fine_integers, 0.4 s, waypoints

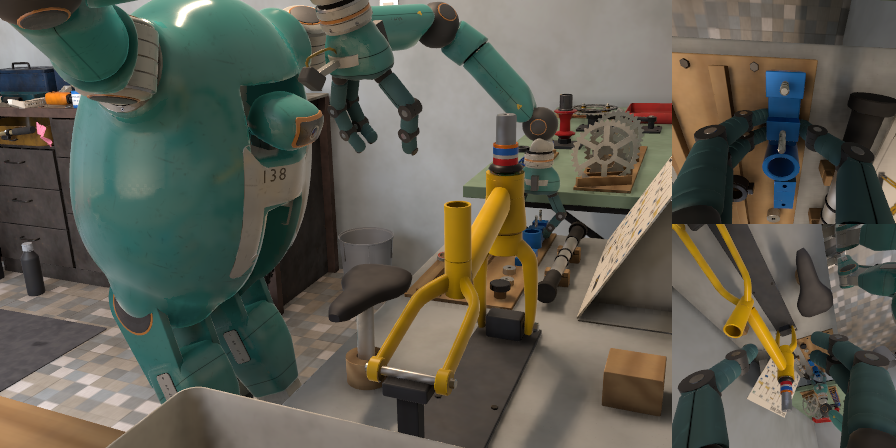R 384 -145 361, 12 33 -94, -94 34 0, 58, tips 0 -38 145, 12 37 147, -12 37 147. L 411 564 23, 0 -1 -100, 100 2 0, 25, tips 0 21 144, 12 -22 146, -12 -22 146. Base. Camera 743 -920 522, -47 83 -30, 88 47 -6
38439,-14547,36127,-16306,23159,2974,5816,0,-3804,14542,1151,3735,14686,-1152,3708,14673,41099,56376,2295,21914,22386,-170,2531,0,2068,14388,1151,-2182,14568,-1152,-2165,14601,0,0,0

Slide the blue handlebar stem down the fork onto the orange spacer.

38329,-14517,36175,-16306,23161,2974,5755,0,-3739,14538,1152,3737,14696,-1152,3745,14677,41573,55495,9295,21944,22355,-108,1099,0,-1098,12711,1152,510,13468,-1152,632,13402,31,-51,1
